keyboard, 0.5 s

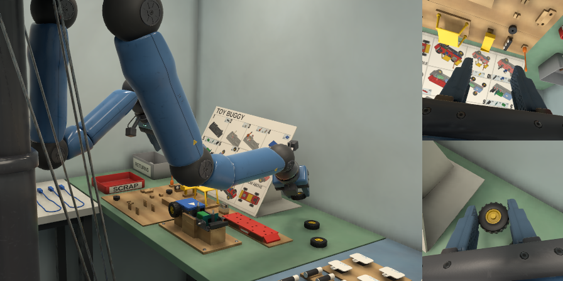R 268 512 1569, 35 64 69, 94 -21 -28, 43. L -134 420 1696, 37 87 34, -68 0 73, 56. Base. Camera 595, 1 23 97, 100 -2 0

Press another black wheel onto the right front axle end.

R> a81 r61 s58 k14 q19 l21 x10
